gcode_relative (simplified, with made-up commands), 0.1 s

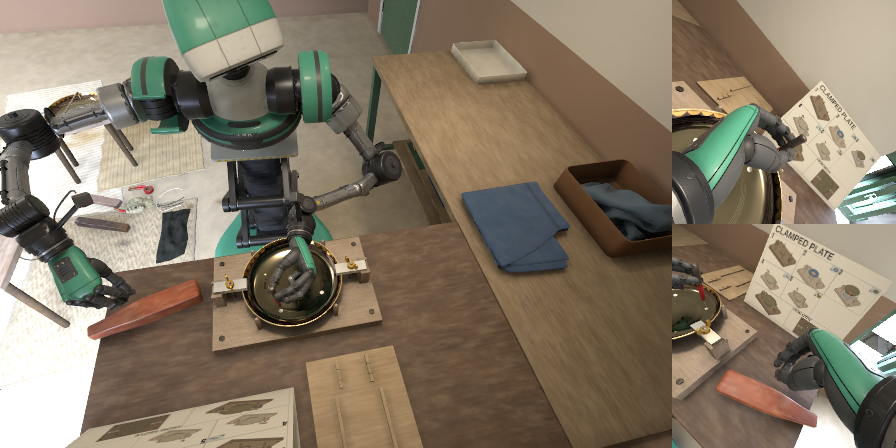R 586 -238 133, -13 32 -94, 94 35 -1, 0, tips 15 40 124, 24 55 126, 6 54 125, -10 40 66, -22 39 59. L 618 73 121, 69 -72 -11, -72 -69 5, 8, tips 15 -35 124, 24 -57 125, 6 -58 125, -10 -43 56, -22 -41 51. Base. Camera 955 143 796, -60 9 -80, 12 99 2

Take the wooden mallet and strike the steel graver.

T1 G91 G1 X-2.3 Y-4.8 Z-11.5 A-0.7 B0.0 C-0.5 S29.0
T1 M100 (thumb) 0.0 -5.3 0.1
T1 M100 (index) 0.0 6.5 0.0
T1 M100 (middle) 0.0 5.9 0.0
T2 G91 G1 X0.0 Y0.0 Z0.0 A0.0 B0.0 C0.0 S0.0
